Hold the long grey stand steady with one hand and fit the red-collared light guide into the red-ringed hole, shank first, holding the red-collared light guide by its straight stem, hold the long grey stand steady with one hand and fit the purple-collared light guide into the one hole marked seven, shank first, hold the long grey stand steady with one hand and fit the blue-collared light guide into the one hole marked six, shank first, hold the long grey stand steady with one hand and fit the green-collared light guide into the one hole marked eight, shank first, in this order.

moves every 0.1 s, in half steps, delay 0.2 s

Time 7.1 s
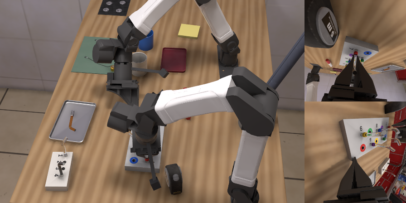C546 R482748483499575433492433426000 L491744436498584555400501494007

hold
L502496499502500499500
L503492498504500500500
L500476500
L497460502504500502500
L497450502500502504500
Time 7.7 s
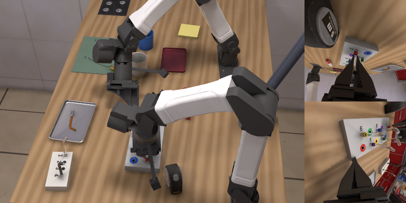C546 R482748483499574433492433426000 L491743435498583555400501494007

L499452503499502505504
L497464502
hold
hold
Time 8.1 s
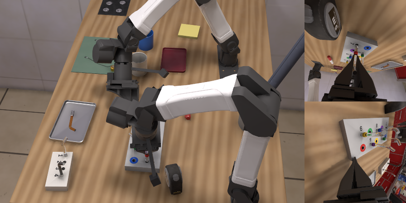C546 R482748483499574433492433426000 L492737436498584555400501495007

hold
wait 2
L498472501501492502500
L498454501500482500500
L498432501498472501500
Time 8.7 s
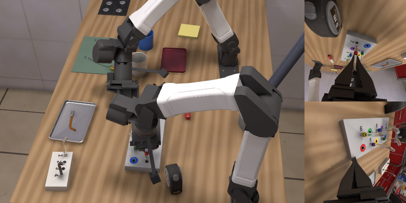C546 R482748483499574433492433426000 L491736436498584555400501494007

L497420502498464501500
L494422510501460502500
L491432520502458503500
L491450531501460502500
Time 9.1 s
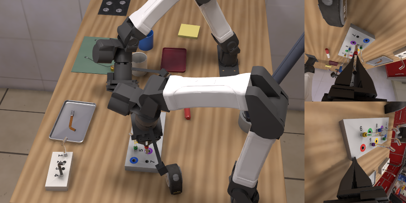C546 R482748483500574433492433426000 L491727436491584554402502479007

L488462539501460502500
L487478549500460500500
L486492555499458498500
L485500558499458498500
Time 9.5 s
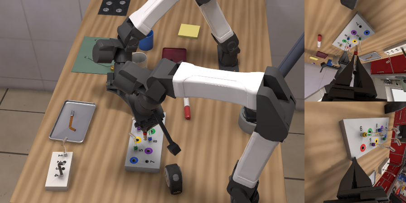C546 R482748483500574433492433426000 L490719441477584549413504451007

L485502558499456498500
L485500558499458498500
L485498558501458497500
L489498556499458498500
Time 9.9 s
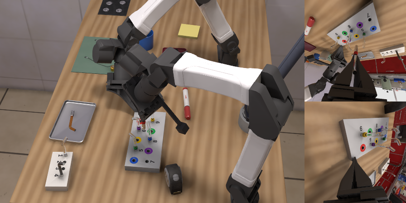C546 R482748483500574433492433426000 L489719451467586539430505429007

L493498555498456497500
L491498556498456497500
L491500556498456497500
L489504553496456498500
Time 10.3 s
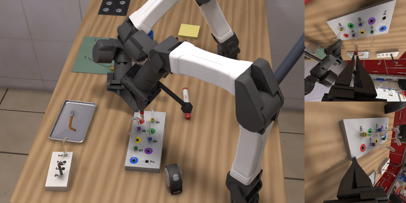C546 R482748483500574433492433426000 L488719460460587530449506414007

L492510549497458499500
L492526545500458500500
L492544537500458500500
L497570523498462497500
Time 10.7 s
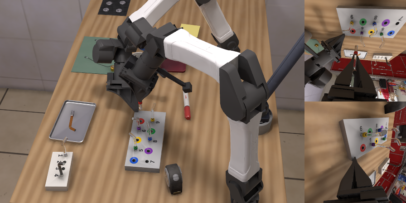C546 R482748483500574433492433426000 L486720470455588516478506403007

L501584509496466498500
L503576501497474499500
L503558498497482499500
L502534499
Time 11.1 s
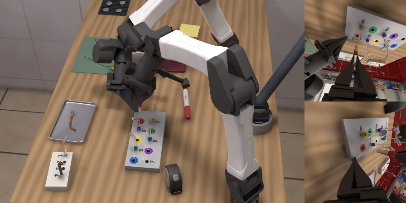C546 R482748483500574433492433426000 L486732474454589504502506400007

L502522499497496499500
hold
hold
hold
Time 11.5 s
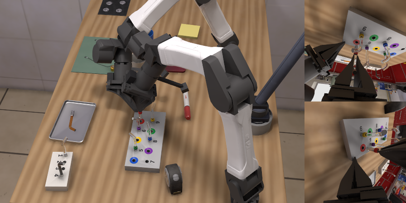C546 R482748483500574433492433426000 L486736474454589502507506400007

L503514501498510501500
L505516501499518503500
L507520500498516501500
L505518501498510501500
L502512503500504500500
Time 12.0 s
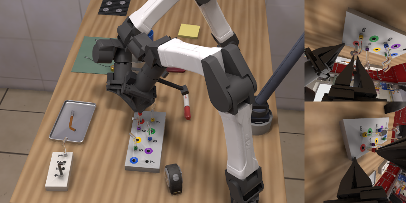C546 R482748483500574433492433426000 L486739473454589504501504400007

L502514503
L503518505
L505522504
hold
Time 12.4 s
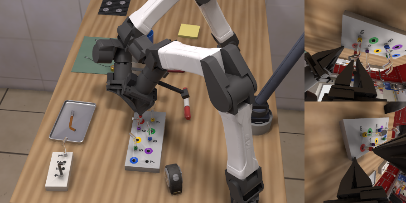C546 R482748483500574433492433426000 L486740474453588505499504400007

L504518502
hold
L504514502
hold
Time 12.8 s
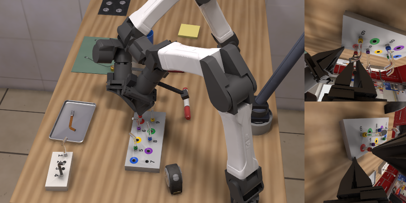C546 R482748483500574433492433426000 L486741474453588505499505400007

hold
L505516497
L505522492498500497500
L509532492497500495500
L513538490493500492500
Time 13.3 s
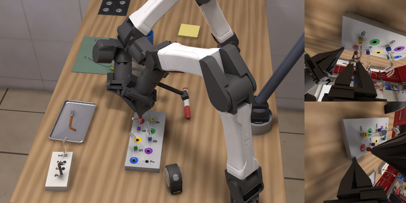C546 R482748483500574433492433426000 L485742474453588505499505400007

L516542488492500491500
L516540484491500489500
L510530489494500494500
L503518498498500497500
L501516497
L503516498498500497500
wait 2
L503510501497500499515
L502506503
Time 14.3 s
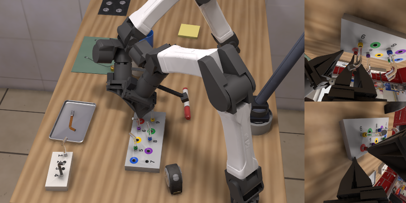C546 R482748483500574433492433426000 L485744474453588504499504400007

L499504503
L499504503497500499500
hold
hold
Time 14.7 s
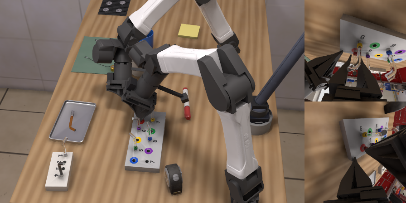C546 R482748483500574433492433426000 L486745474454589503499503400022

hold
hold
hold
L496476505501500502500
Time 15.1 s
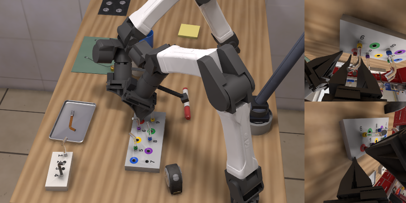C546 R482748483500574433492433426000 L486745474454589504499503400022

L496448505504498502500
L498422504
L500406500503496505500
L500406496502486508500
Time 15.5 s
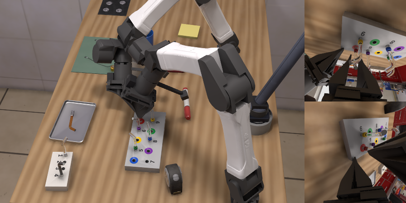C546 R482748483500574433492433426000 L485739474454589503499503400022

L500422488502476511500
L500450484499468510500
L498470478496462509500
L496478477497460511500
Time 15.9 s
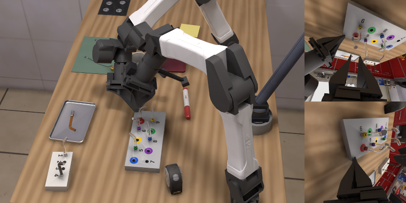C546 R482748483500574433492433426000 L486727472451587496512502401022

L493484476497460511500
L496494477496460509500
L497504479496462509500
L496528481495468508500
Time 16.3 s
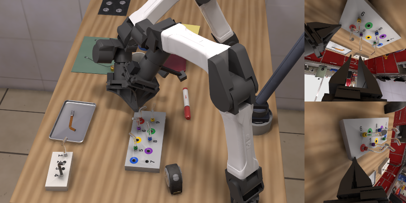C546 R482748483500574433492433426000 L485724467449584482537502407022

L495550484497476507500
L499570487497486502500
L504578491
L502568496
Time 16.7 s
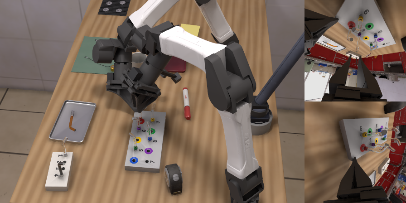C546 R482748483500574433492433426000 L485731464449582473551504414022

L500554496
L498534497
L500520496
hold
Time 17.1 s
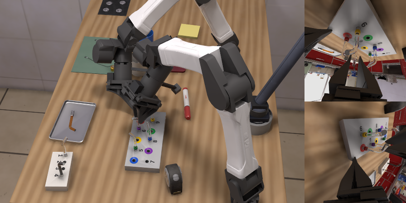C546 R482748483500574433492433426000 L485740464450582473552503414022

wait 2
L494506494496496500500
L490504492496496500485
L490502494
hold
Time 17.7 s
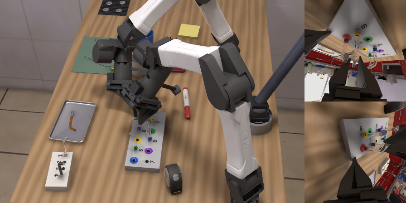C546 R482748483500574433492433426000 L485740463450582472552502415022

L491498496498496501497
hold
hold
hold
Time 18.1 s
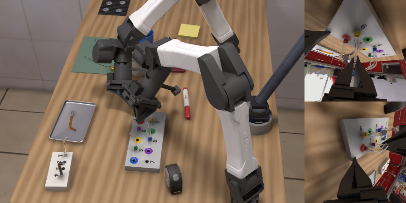C546 R482748483500574433492433426000 L485740463451582471553502415007

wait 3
L500496496498498504500
L505492497498500504500
L503476498499500505500
L500460500
L497448499500500504500
L496446498503500501500
L496458498
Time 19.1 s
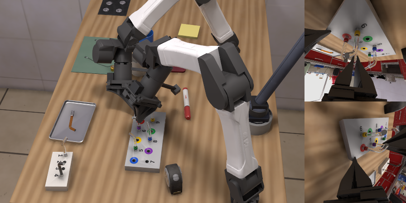C546 R482748483500574433492433426000 L485738464450582471553502415007

hold
hold
hold
L498470497
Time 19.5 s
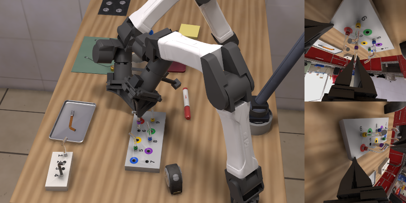C546 R482748483500574433492433426000 L485734463451582471553502415007

L499460487501504502500
L505460457502516503500
L511470424503528505500
L519482395503538505500
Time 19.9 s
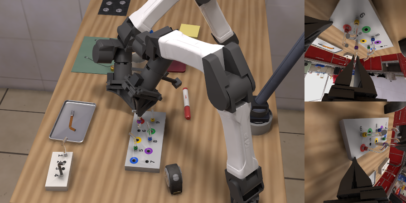C546 R482748483500574433492433426000 L485731462450582471551501414007

L524492388502540503500
L525506401501538502500
L523518417501534502500
L516524449500522500500
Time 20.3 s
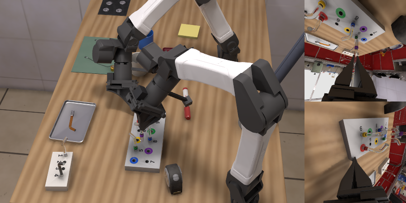C546 R482748483500574433492433426000 L488727443442580485531504405007

L512524477
L504516495501504502500
L502508496
hold
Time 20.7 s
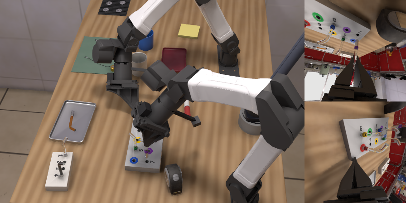C546 R482748483500574433492433426000 L491731435441580491519503402007

hold
hold
L502506503501506502500
L502514503501508502500
L503522501500506500500
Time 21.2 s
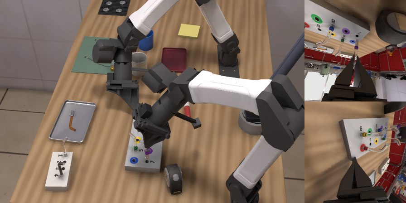C546 R482748483500574433492433426000 L491732435440580492517503402007

L502524503499504498500
L501520502
L501516502
L500518500
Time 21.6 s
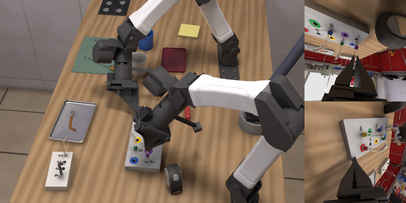C546 R482748483500574433492433426000 L491736435440580493516503401007

L500518500498502497500
hold
hold
hold
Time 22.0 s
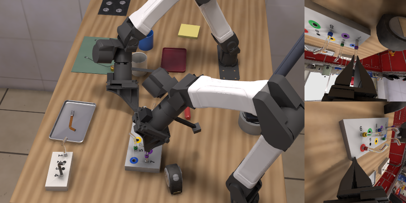C546 R482748483500574433492433426000 L491736435440580493515503401007

L505508501
L507506500
L511516498497500495500
L511528496496500493500
L512534493497500490500
L513536490496502489500
L519538489495502487500
L523540488495502487500
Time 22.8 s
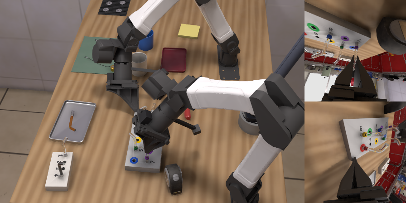C546 R482748483500574433492433426000 L491739435441580492516502401007

L514524492498502492500
L504514495499500498500
L502512496
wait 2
L501506497499500498515
L497502499
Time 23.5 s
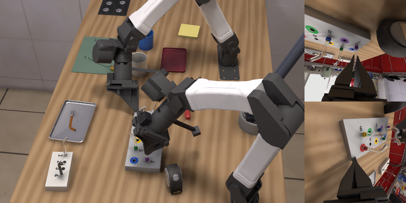C546 R482748483500574433492433426000 L491740435441581493515502401007

hold
hold
hold
hold
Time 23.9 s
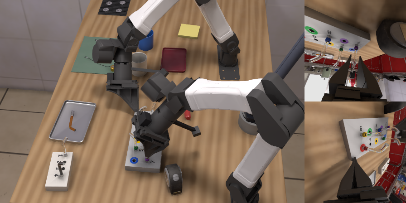C546 R482748483500574433492433426000 L491741435442581492515502401022

hold
hold
R505518525511500498500 L513492502500502500500
R498476524501500506500 L528484504501504502500
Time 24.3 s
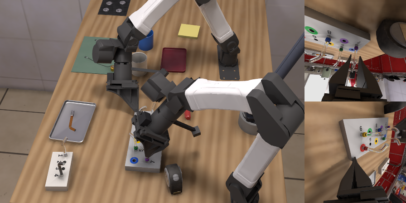C546 R482748483500574433492433426000 L491741435442581492515502401022

R511462531504494514500 L532480511502514503500
R523456531509490523500 L529484518503528505500
R528462520511484535500 L522492517501536502500
R522474510510484541500 L513496513501538502506
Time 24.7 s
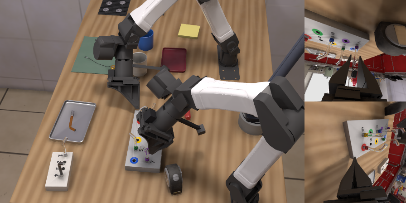C546 R485745487499575434498434425000 L495737437440580498507503400022

R530490499512482540500 L507498517501540502500
R535500496512480537500 L506498518502542503500
R536502495512480537500 L503498517502542503500
R535502496512480537500 L501498513502542503500
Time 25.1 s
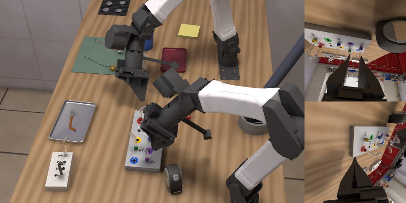C546 R488742488488577438519440422000 L497737440441580512485503401028

R530498496511480538500 L499498514502542503500
R529498494511480538500 L501500513502540503500
R529498494512482540500 L501508513501540502500
R531500493511482538500 L499512514500540500500
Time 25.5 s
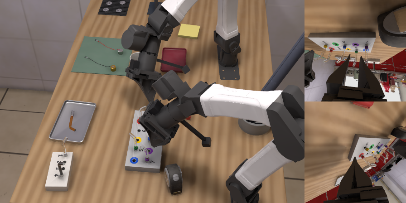C546 R496742486477578441544454422000 L497736443446578530456504410028

R530500496511480538500 L494506517500540500500
R530500496511480538500 L490502522501540502500
R529502494511480538500 L488498526504538502500
R527504491510480536500 L485494530505538504500
